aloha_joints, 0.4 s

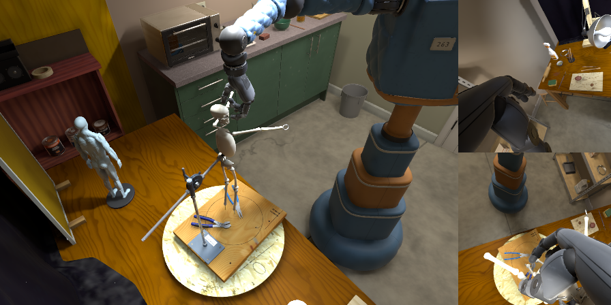R joints 111 78 -117 53 -81 89 79, 346 -739 1298, -15 -55 -82, 20 79 -57, 14, tips 22 21 124, 26 70 124, 6 34 89, -15 70 121. L joints 100 15 -78 110 67 -103 90, 432 -7 1432, 0 0 -100, -100 0 0, 96, tips 17 13 122, 29 -106 123, 6 -107 125, -18 -107 121. Torso joints 661. Camera 1081 -654 1812, -71 -10 -70, -8 99 -6
[1.750, 0.259, -1.363, 1.922, 1.164, -1.789, 1.570, 1.00, 0.017, 0.013, 0.122, 0.029, -0.106, 0.123, 0.006, -0.107, 0.125, -0.018, -0.107, 0.121, 1.942, 1.361, -2.038, 0.931, -1.416, 1.546, 1.373, 0.15, 0.022, 0.021, 0.124, 0.026, 0.070, 0.124, 0.006, 0.034, 0.089, -0.015, 0.070, 0.121, 0.661]

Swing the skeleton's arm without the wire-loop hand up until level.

[1.749, 0.259, -1.363, 1.921, 1.164, -1.789, 1.569, 1.00, 0.017, 0.013, 0.122, 0.029, -0.106, 0.123, 0.006, -0.107, 0.125, -0.018, -0.107, 0.121, 2.091, 1.631, -1.949, 1.485, -1.676, 1.554, 1.676, 0.16, 0.021, 0.021, 0.124, 0.026, 0.070, 0.124, 0.006, 0.034, 0.089, -0.015, 0.070, 0.121, 0.661]
